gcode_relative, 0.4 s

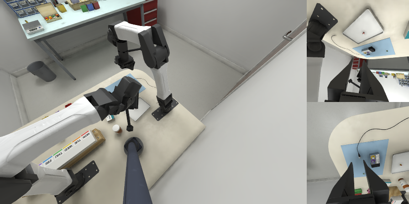R 411 -291 121, 0 13 -99, -100 -7 -1, 30. L 154 -132 146, 46 -48 -75, 73 68 1, 28. Camera -111 -43 627, 37 -32 -87, -66 -75 0

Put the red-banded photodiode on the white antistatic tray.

M2
